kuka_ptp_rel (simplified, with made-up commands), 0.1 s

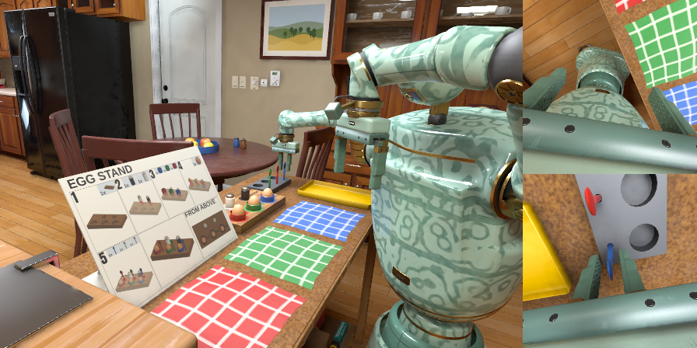R joints 90 124 -89 75 131 -97 -59, 134 -753 862, 0 0 -100, 63 -78 0, 26. L joints 148 16 -92 112 164 -103 125, 348 13 1064, 0 0 -100, 0 -100 0, 110. Torso joints 193. Base. Camera 788 571 1252, -37 -89 -28, -93 37 4

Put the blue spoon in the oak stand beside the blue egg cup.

R: PTP_REL {A1 0.37, A2 -0.18, A3 -0.83, A4 -0.14, A5 -0.32, A6 0.68, A7 -0.36}
R: GRIP(24.9)
